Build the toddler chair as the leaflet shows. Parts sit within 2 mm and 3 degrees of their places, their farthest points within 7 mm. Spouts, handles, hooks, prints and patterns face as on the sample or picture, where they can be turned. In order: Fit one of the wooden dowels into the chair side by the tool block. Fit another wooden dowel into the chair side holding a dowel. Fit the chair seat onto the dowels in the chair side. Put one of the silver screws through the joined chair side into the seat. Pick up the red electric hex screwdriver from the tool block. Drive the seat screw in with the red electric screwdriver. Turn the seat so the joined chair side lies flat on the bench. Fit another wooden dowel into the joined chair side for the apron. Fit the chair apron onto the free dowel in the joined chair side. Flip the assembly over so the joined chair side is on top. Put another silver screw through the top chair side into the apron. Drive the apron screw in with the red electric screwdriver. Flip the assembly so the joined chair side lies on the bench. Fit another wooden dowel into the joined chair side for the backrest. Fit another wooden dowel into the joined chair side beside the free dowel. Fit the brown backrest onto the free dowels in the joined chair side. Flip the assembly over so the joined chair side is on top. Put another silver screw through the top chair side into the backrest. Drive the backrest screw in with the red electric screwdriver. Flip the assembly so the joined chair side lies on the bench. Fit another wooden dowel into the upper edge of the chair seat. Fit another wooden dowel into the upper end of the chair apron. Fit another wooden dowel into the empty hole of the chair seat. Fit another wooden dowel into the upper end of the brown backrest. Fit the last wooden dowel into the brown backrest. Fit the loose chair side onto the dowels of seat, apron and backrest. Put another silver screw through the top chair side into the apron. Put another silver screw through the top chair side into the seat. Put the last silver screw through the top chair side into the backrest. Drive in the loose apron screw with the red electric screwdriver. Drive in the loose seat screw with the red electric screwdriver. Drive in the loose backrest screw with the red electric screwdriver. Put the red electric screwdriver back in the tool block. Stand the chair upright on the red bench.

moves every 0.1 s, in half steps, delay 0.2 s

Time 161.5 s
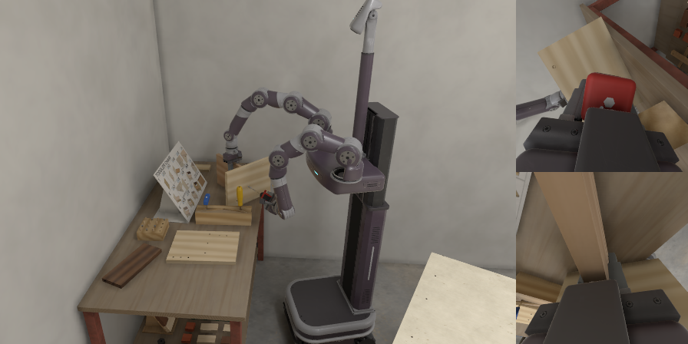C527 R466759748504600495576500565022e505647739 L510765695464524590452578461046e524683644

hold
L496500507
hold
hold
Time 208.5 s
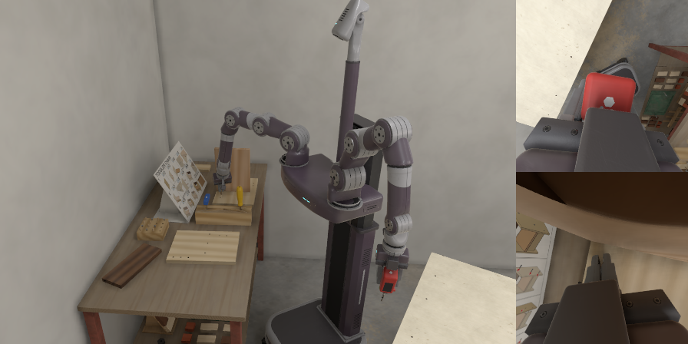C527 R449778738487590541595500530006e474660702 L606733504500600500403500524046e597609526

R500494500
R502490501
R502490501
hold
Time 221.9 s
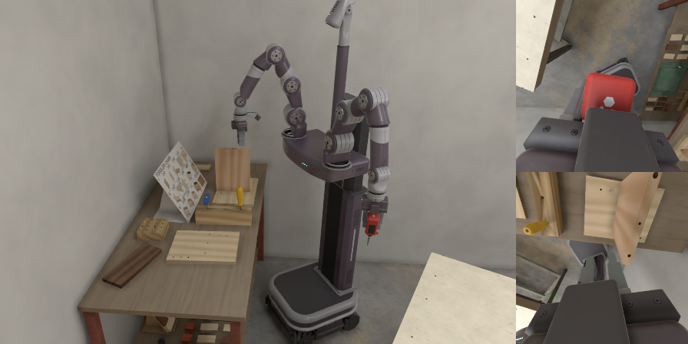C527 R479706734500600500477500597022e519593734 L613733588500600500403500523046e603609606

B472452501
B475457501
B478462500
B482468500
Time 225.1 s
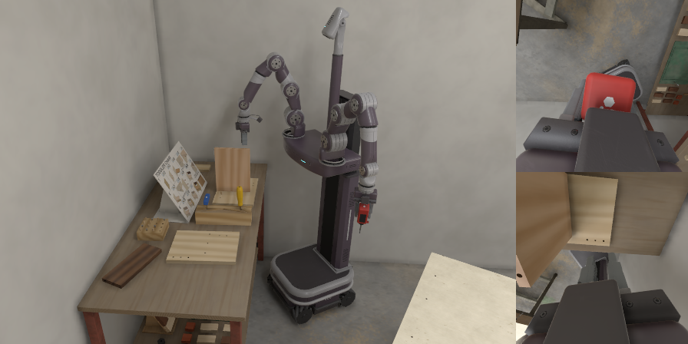C527 R480725777499600500485500599022e522612781 L617751631500600500403500523046e608628653

R445534511494560508540
R442534515493564510540
R444536516492564509540
R443536517492564509537
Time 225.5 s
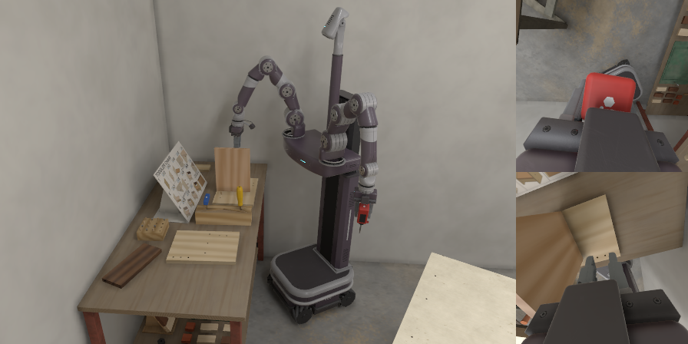C527 R469732778494600497526504596040e512617781 L616751631500600500403500523046e608628653

R441534521490566508500
R440534522489564509500
R441534523489564509500
R440532525489564509500
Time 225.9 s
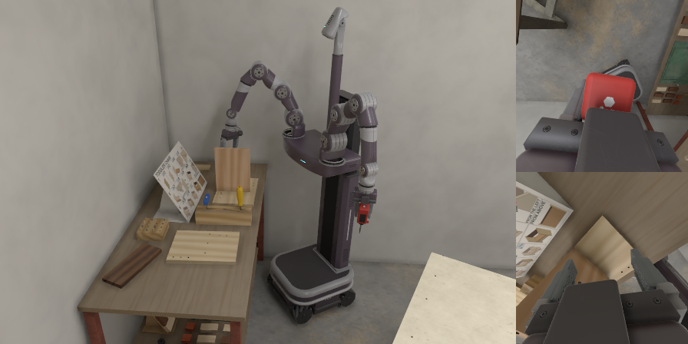C527 R456740782487599495569512572092e501624784 L616751631500600500403500523046e608628653

R439532527487564508500
R438532528487564508500
R438532531484564509500
R440530532484562509500
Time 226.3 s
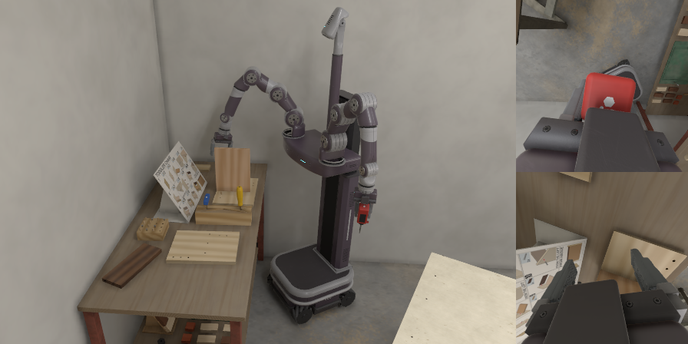C527 R443748787479598495593521530092e492632787 L616751631500600500403500523046e608628653

R441530535484562509500
R440530537483564511500
R440530539482564509500
R440528539482562509500
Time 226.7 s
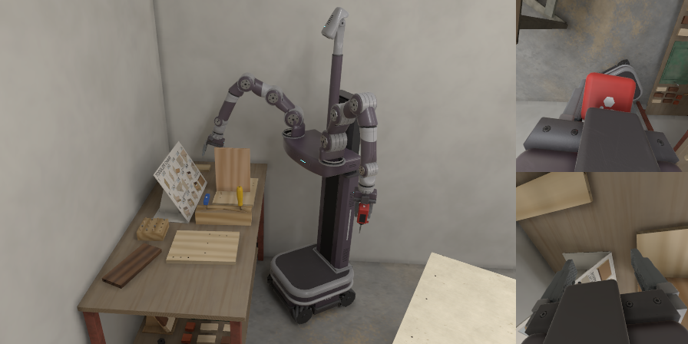C527 R431754794472596496595527487092e485641792 L616751631500600500403500523046e608628653

R442528541482562509500
R441528545479562510500
R443528546478560512500
R444526549478560512500
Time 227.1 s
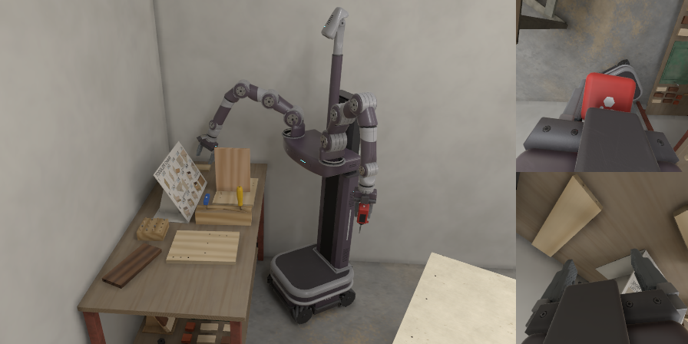C527 R417762803464593498572526436092e479651796 L616751631500600500403500523046e608628653

R442526551478560512500
R444526552476560511500
R447524551476560511500
R453522548479552510500
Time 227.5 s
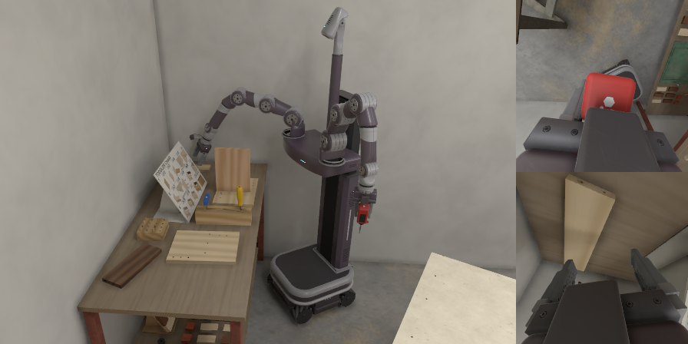C527 R405769814457590500534516407092e475664802 L616751631500600500403500523046e608628653

R461518541483544511500
R473512530487532508500
R484504521491520506500
R493500510
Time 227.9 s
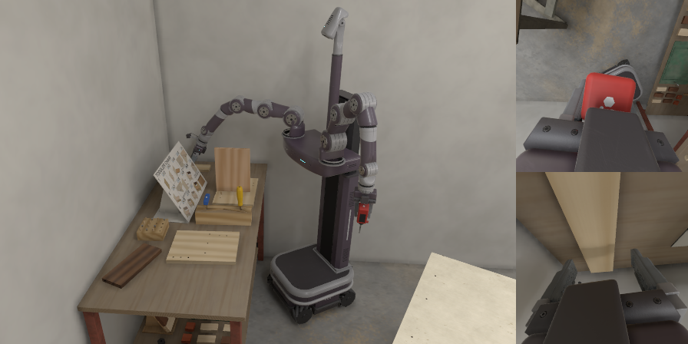C527 R395774823452587504497503400092e473677806 L616751631500600500403500523046e608628653

hold
hold
hold
hold
hold
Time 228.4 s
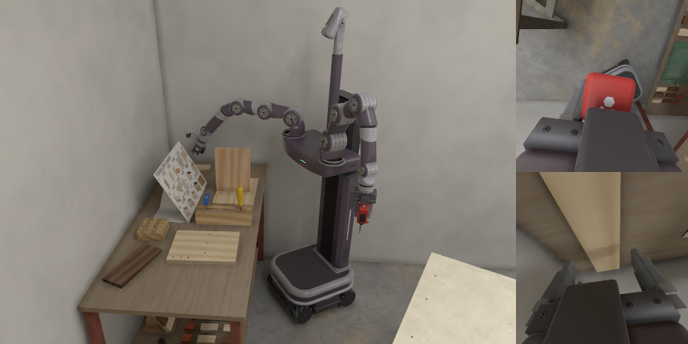C527 R394775825450587504491500400092e473680807 L616751631500600500403500523046e608628653

R501496498
hold
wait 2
R499504502
R496510502
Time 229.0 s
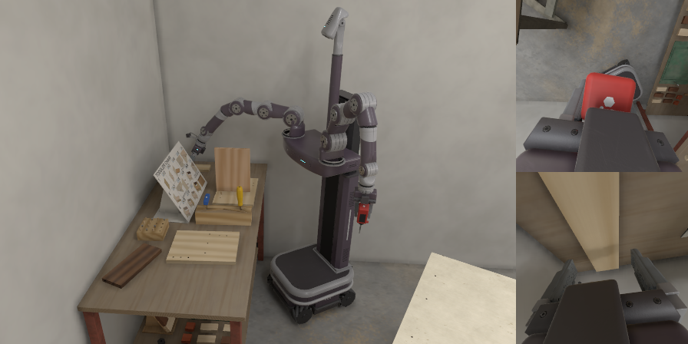C527 R394774825450587504491500400092e473679807 L616751631500600500403500523046e608628653

R494516501
R492522502
R492524502500502500500
R494524501
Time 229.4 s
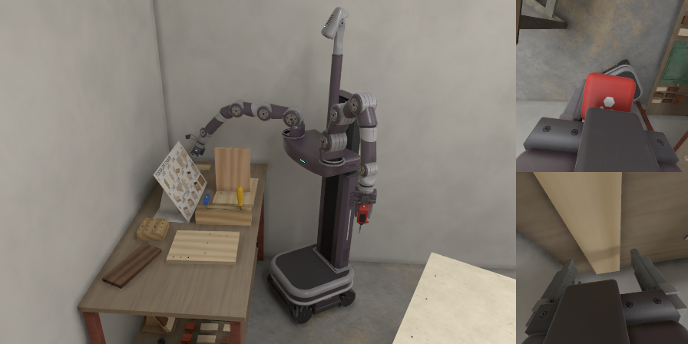C527 R393777825450587504491500400092e472683807 L616751631500600500403500523046e608628653

R496522502
R496522502
R497518501
R497514501
